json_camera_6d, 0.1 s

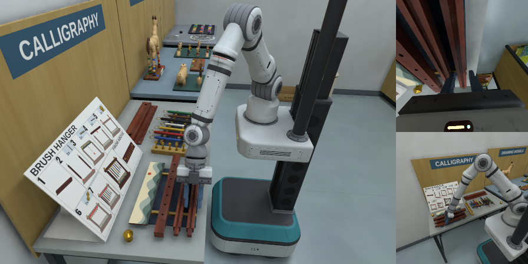R -16 232 805, -5 100 8, 100 6 -5, 33. Base. Camera 687, 2 -83 -56
{"arm": {"position": [-0.016, 0.232, 0.805], "rotation": [0.053, -0.076, 0.996, 0.997, 0.058, -0.049], "gripper": 0.033}, "base": [0.000, 0.000, 0.000]}

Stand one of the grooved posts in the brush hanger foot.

{"arm": {"position": [-0.017, 0.240, 0.811], "rotation": [0.053, -0.075, 0.996, 0.997, 0.060, -0.048], "gripper": 0.033}, "base": [0.000, 0.000, -0.001]}
